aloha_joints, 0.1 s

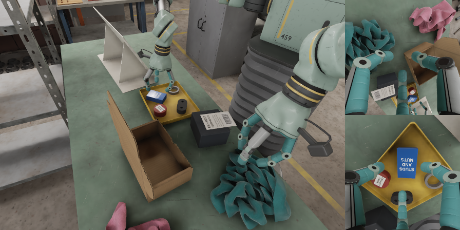R joints 96 67 -113 117 -129 83 35, 438 -367 947, 14 -5 -99, -99 9 -14, 75, tips 0 -46 147, 39 23 147, -39 22 147. L joints 101 32 -95 99 -124 91 37, 585 118 1102, 34 -10 -93, 93 -6 35, 40, tips 0 28 147, 24 -14 147, -24 -14 147. Torso joints 433. Base. Camera 882 171 1460, -50 -50 -71, -72 69 3
[1.771, 0.562, -1.656, 1.724, -2.157, 1.584, 0.647, 0.28, 0.000, 0.028, 0.147, 0.024, -0.014, 0.147, -0.024, -0.014, 0.147, 1.683, 1.168, -1.978, 2.050, -2.245, 1.457, 0.608, 0.53, 0.000, -0.046, 0.147, 0.039, 0.023, 0.147, -0.039, 0.022, 0.147, 0.433, 0.000, 0.000, 0.000]

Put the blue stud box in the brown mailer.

[1.770, 0.562, -1.656, 1.723, -2.157, 1.583, 0.646, 0.28, 0.000, 0.027, 0.147, 0.025, -0.014, 0.147, -0.024, -0.013, 0.147, 1.681, 1.177, -1.985, 2.047, -2.247, 1.458, 0.590, 0.53, 0.000, -0.046, 0.147, 0.040, 0.023, 0.147, -0.040, 0.023, 0.147, 0.433, 0.000, 0.000, 0.000]
